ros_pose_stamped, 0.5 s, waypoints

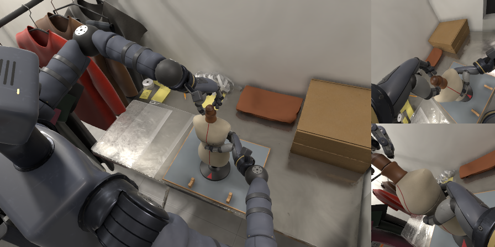R 494 -100 231, -19 97 -17, 98 19 1, 70, tips 15 4 125, 21 89 125, 4 88 125, -13 87 121, -28 106 101. L 498 -98 396, 0 -1 -100, -94 34 0, 35, tips 15 -21 124, 24 -72 125, 6 -72 125, -10 -40 65, -21 -39 59. Base. Camera 44 -444 1005, 45 47 -76, 59 -79 -14
right_pose: {position: {x: 0.4940, y: -0.1004, z: 0.2310}, orientation: {x: -0.485, y: -0.593, z: -0.410, w: 0.495}}
right_gripper: {position: 0.0698}
right_thumb: {thumb_x: 0.0147, thumb_y: 0.0040, thumb_z: 0.1245}
right_index: {index_x: 0.0205, index_y: 0.0894, index_z: 0.1252}
right_middle: {middle_x: 0.0036, middle_y: 0.0883, middle_z: 0.1248}
right_ring: {ring_x: -0.0129, ring_y: 0.0866, ring_z: 0.1214}
right_little: {little_x: -0.0280, little_y: 0.1059, little_z: 0.1007}
left_pose: {position: {x: 0.4978, y: -0.0979, z: 0.3964}, orientation: {x: 0.573, y: -0.820, z: 0.003, w: 0.003}}
left_gripper: {position: 0.0354}
left_thumb: {thumb_x: 0.0151, thumb_y: -0.0215, thumb_z: 0.1241}
left_index: {index_x: 0.0239, index_y: -0.0717, index_z: 0.1253}
left_middle: {middle_x: 0.0063, middle_y: -0.0720, middle_z: 0.1254}
left_ring: {ring_x: -0.0099, ring_y: -0.0398, ring_z: 0.0649}
left_little: {little_x: -0.0210, little_y: -0.0386, little_z: 0.0592}
base: {forward: 0.0000, left: 0.0000, turn_left: 0.000}

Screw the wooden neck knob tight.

right_pose: {position: {x: 0.4936, y: -0.1011, z: 0.2310}, orientation: {x: -0.485, y: -0.592, z: -0.409, w: 0.496}}
right_gripper: {position: 0.0548}
right_thumb: {thumb_x: 0.0149, thumb_y: 0.0230, thumb_z: 0.1233}
right_index: {index_x: 0.0211, index_y: 0.0791, index_z: 0.1255}
right_middle: {middle_x: 0.0046, middle_y: 0.0823, middle_z: 0.1248}
right_ring: {ring_x: -0.0127, ring_y: 0.0836, ring_z: 0.1214}
right_little: {little_x: -0.0278, little_y: 0.1059, little_z: 0.1007}
left_pose: {position: {x: 0.4977, y: -0.0993, z: 0.3971}, orientation: {x: 0.796, y: -0.605, z: -0.001, w: 0.001}}
left_thumb: {thumb_x: 0.0153, thumb_y: -0.0210, thumb_z: 0.1243}
left_index: {index_x: 0.0239, index_y: -0.0718, index_z: 0.1253}
left_middle: {middle_x: 0.0063, middle_y: -0.0721, middle_z: 0.1253}
left_ring: {ring_x: -0.0100, ring_y: -0.0399, ring_z: 0.0652}
left_little: {little_x: -0.0207, little_y: -0.0387, little_z: 0.0592}
base: {forward: -0.0001, left: 0.0000, turn_left: 0.000}
